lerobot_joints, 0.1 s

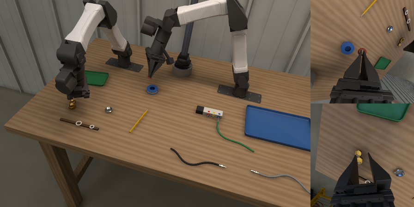R joints 3 32 78 80 106 -34, 397 -350 876, -16 -29 -95, -64 76 -12, 32. L joints 76 17 93 51 105 -74, 238 -79 914, 32 -25 -91, 47 -80 38, 4. Camera 1046 244 1541, -69 -26 -67, -37 93 3
{"right_j1.pos": 3.4, "right_j2.pos": 32.4, "right_j3.pos": 78.5, "right_j4.pos": 79.6, "right_j5.pos": 106.0, "right_j6.pos": -33.8, "right_grip.pos": 43, "left_j1.pos": 76.5, "left_j2.pos": 16.6, "left_j3.pos": 92.8, "left_j4.pos": 51.3, "left_j5.pos": 104.7, "left_j6.pos": -73.7, "left_grip.pos": 6}

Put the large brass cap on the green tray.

{"right_j1.pos": 4.7, "right_j2.pos": 32.8, "right_j3.pos": 78.6, "right_j4.pos": 79.0, "right_j5.pos": 108.3, "right_j6.pos": -40.0, "right_grip.pos": 48, "left_j1.pos": 76.5, "left_j2.pos": 16.6, "left_j3.pos": 92.8, "left_j4.pos": 51.3, "left_j5.pos": 104.7, "left_j6.pos": -73.7, "left_grip.pos": 8}
